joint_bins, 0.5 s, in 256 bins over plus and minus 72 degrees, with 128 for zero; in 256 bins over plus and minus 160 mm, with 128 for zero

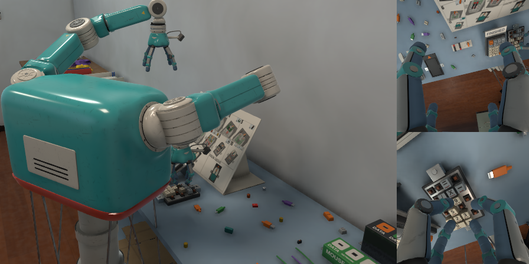R joints 95 39 -104 128 -102 62 122, 295 -113 77, 1 -1 -100, -98 22 -2, 38, tips 0 -27 123, 25 0 123, 0 24 123, -25 0 123. L joints 111 40 -73 65 -71 106 -37, 513 128 407, 0 0 -100, 0 -100 0, 126, tips 0 73 123, 73 0 123, 0 -73 123, -73 0 123. Torso joints 439. Base. Camera -659 -743 702, 80 47 -37, 51 -86 1

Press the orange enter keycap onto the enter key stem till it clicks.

135 168 112 133 135 118 28 96 128 128 128 128 128 128 128 128 128 128 128 128 128 128 128 128 128 128 128 255 128 128 128 128 128 128 128 128 128 128 128 128 128 128 128 128
